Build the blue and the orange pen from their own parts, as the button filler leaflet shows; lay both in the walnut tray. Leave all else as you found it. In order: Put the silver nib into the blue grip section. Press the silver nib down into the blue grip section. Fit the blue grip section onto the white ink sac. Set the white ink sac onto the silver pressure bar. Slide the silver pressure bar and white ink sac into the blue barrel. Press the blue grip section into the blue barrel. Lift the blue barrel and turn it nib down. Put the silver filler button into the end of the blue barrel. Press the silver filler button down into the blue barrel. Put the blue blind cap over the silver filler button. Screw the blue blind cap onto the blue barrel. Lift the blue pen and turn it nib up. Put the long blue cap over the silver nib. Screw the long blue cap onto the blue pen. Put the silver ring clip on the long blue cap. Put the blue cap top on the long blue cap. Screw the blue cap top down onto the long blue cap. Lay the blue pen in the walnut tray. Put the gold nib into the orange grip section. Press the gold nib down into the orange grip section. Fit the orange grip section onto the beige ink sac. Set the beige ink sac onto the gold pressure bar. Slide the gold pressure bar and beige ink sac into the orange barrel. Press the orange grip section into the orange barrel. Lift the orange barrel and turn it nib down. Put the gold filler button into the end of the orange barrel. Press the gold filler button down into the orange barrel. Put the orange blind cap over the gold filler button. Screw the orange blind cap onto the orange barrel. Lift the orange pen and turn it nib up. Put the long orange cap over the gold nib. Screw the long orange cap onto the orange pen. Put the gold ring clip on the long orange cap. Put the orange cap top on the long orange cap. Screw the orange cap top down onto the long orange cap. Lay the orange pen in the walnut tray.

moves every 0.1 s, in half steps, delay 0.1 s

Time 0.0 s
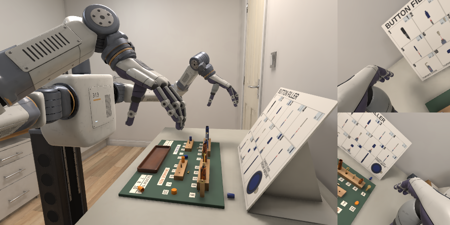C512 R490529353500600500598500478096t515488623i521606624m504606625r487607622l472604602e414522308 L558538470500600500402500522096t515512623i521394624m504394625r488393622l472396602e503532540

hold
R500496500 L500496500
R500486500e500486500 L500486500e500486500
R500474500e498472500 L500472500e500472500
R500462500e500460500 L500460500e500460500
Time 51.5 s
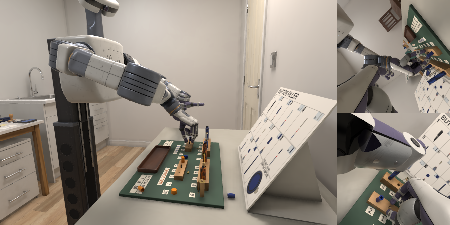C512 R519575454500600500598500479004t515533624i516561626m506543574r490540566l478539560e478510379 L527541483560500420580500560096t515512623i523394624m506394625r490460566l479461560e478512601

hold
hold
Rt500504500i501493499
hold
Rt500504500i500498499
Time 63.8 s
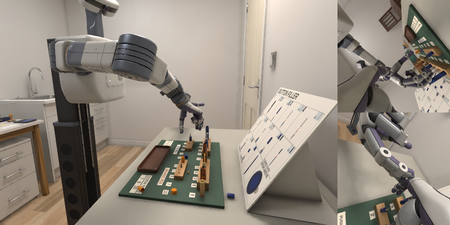C512 R521564463500600500584500554078t516500624i523591626m506594626r491540566l479539560e478494372 L527541483560500420580500560096t515512623i523394624m506394625r490460566l479461560e478512601

Rt500512500i500490500m500488500
Rt500511500i500489500m500488500
Rt500510500i500488500m500488500
Rt500509500i500487500m500487500
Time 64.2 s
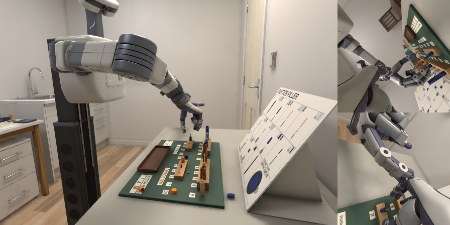C512 R521564463500600500584500554049t515514625i524578626m506579626r491540566l479539560e478494372 L527541483560500420580500560096t515512623i523394624m506394625r490460566l479461560e478512601

Rt500509500i500493500m500494500
Rt500505500i500496500m500494500
Rt500503499i500496499m500497499r500500499l500500499
Rt500504500i500499500r499500500l500501500
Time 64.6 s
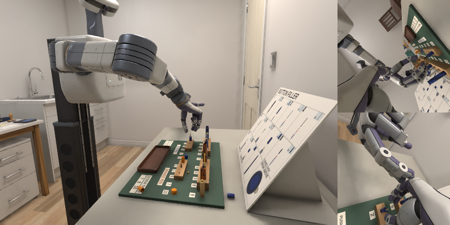C512 R521564463500600500584500554028t515525625i524566626m506568626r491540566l479539560e478494372 L527541483560500420580500560096t515512623i523394624m506394625r490460566l479461560e478512601

Rt500504499i500498499m500498499r500500499l500500499
R500502500t500502500i500501500m501500500r500500501l500500501
R500504500
R500506500
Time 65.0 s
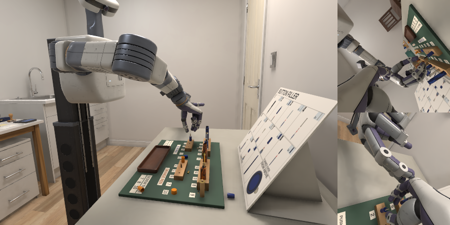C512 R521565463500600500584500554021t515529624i524564625m506565625r490540566l479539559e478494372 L527541483560500420580500560096t515512623i523394624m506394625r490460566l479461560e478512601

R500508500
R500510500
R500510500m499500500
R500510500
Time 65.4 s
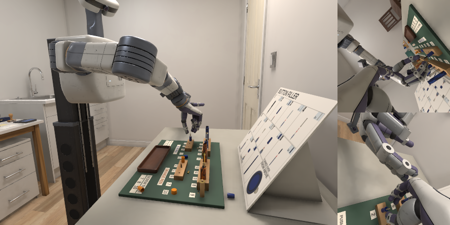C512 R521566463500600500584500554022t515528624i524565625m507565625r490540567l479539560e478495373 L527541483560500420580500560096t515512623i523394624m506394625r490460566l479461560e478512601

R500508500
R500508500
R500506500
R500504500
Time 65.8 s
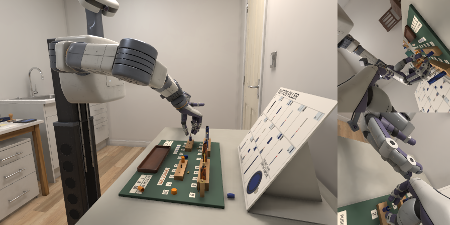C512 R521568463500600500584500554022t515528624i524565625m506565625r490540567l479539560e478496373 L527541483560500420580500560096t515512623i523394624m506394625r490460566l479461560e478512601

hold
hold
R500508500
R500516500
R500522500
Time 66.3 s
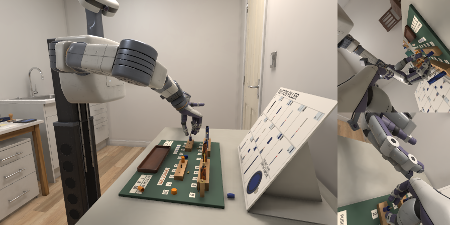C512 R521569463500600500584500554022t515528624i524565625m506565625r490540567l479539560e478497373 L527541483560500420580500560096t515512623i523394624m506394625r490460566l479461560e478512601

R502524500e503508507
R502520500e503506507
R500512500
R498506500
